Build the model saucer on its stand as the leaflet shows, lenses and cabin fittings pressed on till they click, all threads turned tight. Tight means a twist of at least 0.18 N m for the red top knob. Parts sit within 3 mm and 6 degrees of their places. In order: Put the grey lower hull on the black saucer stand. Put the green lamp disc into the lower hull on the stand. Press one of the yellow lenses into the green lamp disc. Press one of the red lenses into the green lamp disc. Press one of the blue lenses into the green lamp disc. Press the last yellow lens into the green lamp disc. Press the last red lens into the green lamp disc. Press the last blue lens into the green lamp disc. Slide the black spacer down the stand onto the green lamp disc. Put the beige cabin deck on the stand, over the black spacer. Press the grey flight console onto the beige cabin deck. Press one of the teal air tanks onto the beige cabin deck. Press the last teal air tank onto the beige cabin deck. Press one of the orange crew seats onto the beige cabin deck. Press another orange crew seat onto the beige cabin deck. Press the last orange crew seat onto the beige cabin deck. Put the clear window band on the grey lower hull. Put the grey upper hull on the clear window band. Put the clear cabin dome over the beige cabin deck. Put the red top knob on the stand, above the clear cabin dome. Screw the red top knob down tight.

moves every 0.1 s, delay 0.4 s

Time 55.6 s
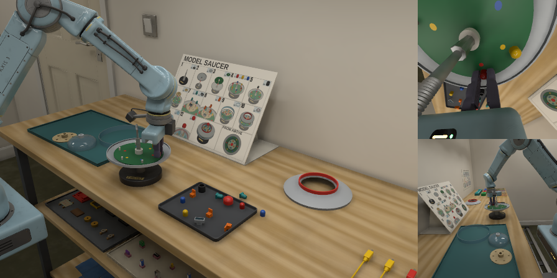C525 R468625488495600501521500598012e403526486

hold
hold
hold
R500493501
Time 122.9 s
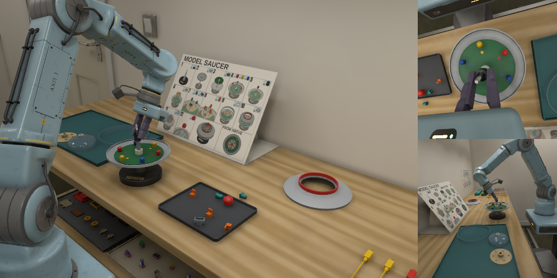C525 R450612490465586463426499567019e427525453

R500513500
R500516500
R500514500
R500509500
R500505500
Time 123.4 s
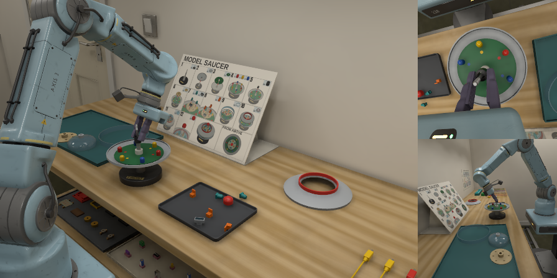C525 R450613490465586463426499567019e427525454

hold
hold
R500500500
hold
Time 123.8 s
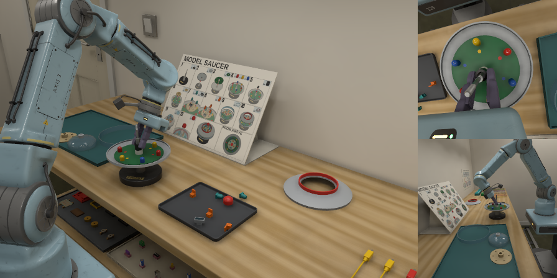C525 R450619490465586463426499567019e428527456

hold
hold
R500500500500500500510
R500500500500500500509
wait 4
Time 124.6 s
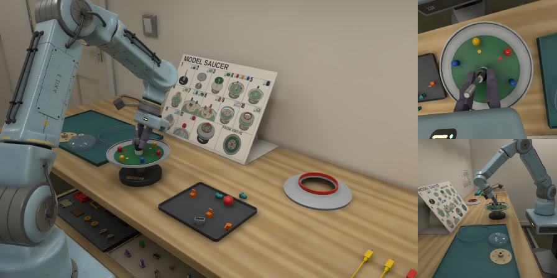C525 R450619490465586463426499567020e428527456

R502495503
R504489506
R507482509
R508476510
R506477508
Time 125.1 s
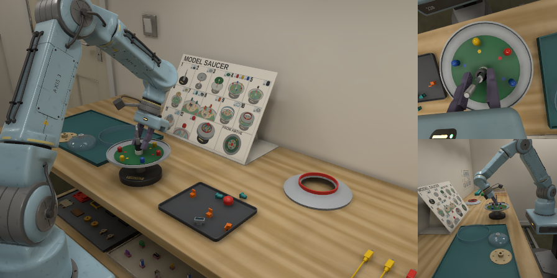C525 R450619490465586463426499567028e428527456

R502479505501499500504
R494478507502499499500
R485476512502500498500
R473483521503500496500
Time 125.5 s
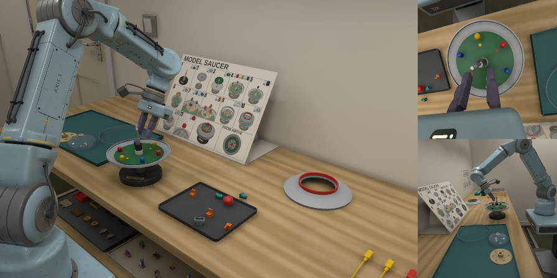C525 R453612494465586463426499567028e429527455

R464493527505499495500
R459503531505498496500
R459508531505499496500
R459512531505499495500e475507512
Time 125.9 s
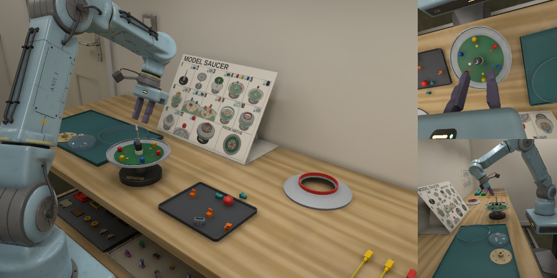C525 R451602497467588465426499567032e427524452

R459513531506499495500e474509512
R460515531506499496500
R461515531506499496500
R460516530506499495500
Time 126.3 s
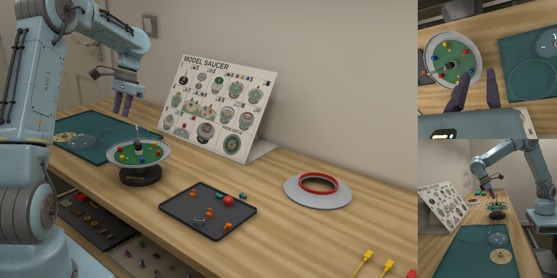C525 R432602512475592471424500565032e419525455

R460517530506499495500
R461517530506499496500
R461518530506499496500
R461519530505500495500
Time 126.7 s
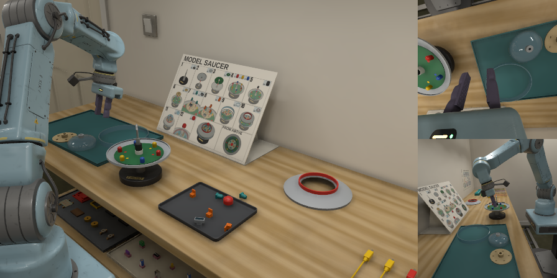C525 R417608523481596478423499564032e408530460

R461520530506499495500
R462521530506499496500
R463520529506499496500e473530516
R465521528505499496500e474532515
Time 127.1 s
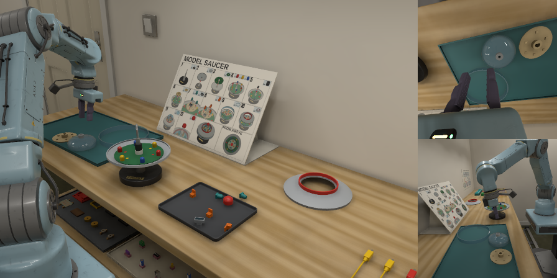C525 R399616536488598486422499563032e399537467

R469521524505499496500e480530514
R479517518504500497500
R485512512503500498500
R492506507502500499500
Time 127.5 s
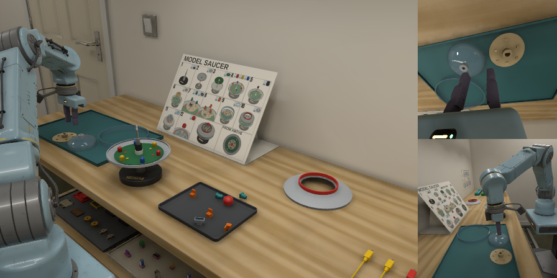C525 R380625550495600494421500562032e388549474

R496504504
hold
hold
R500500500
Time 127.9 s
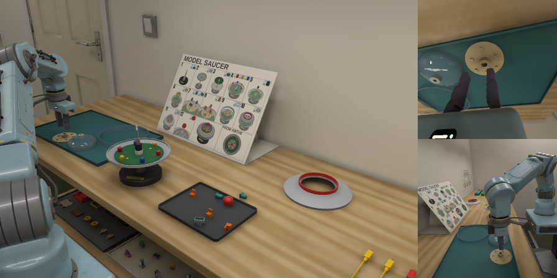C525 R372632557499600499421500561032e381560479

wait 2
R500506500500501500500
R500512501501502500500
R500516501
R501516500500501500500
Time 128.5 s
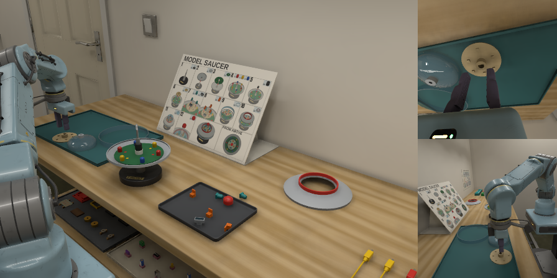C525 R371633558499600499421500561032e381561480

R501512500
R501506499
R501502499
hold
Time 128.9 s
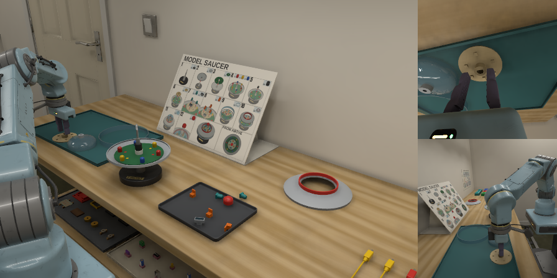C525 R371638558499600500422499563032e380562480

hold
R500500500500500500468
hold
hold
hold
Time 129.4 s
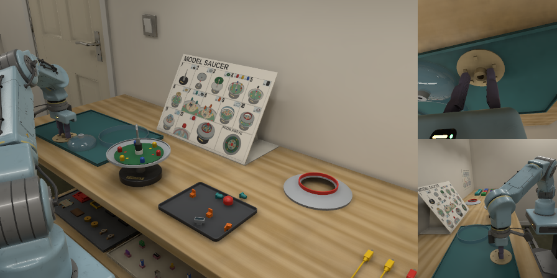C525 R371640558499600500423500563032e380564481

hold
hold
hold
hold
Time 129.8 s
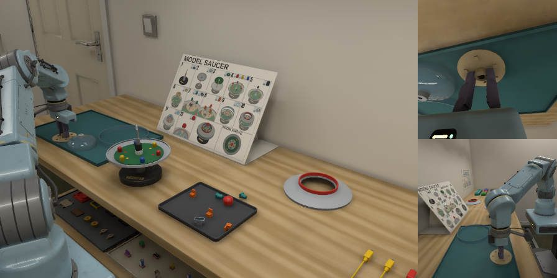C525 R371640558499600500423500563021e380564481

R500494500
R501488500
R502485499
R503486497500499500500
R509485492500498500500
R517482486500497500500
R526478478500495500500
